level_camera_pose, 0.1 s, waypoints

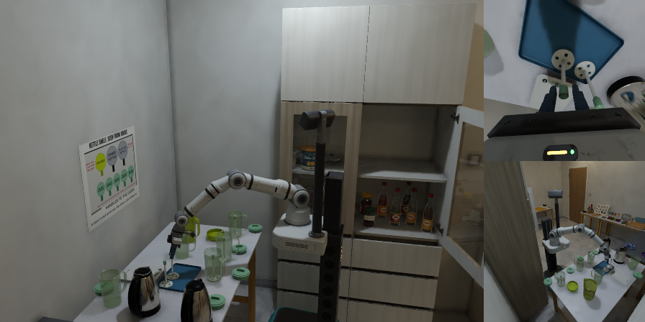R -403 1112 2025, -28 96 -7, 26 1 -96, 30. Base. Camera 1255, 0 27 96, 100 1 0
R399778756472596493526501404030 B500500500

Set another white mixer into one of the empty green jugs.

R399778756472596493527501404000
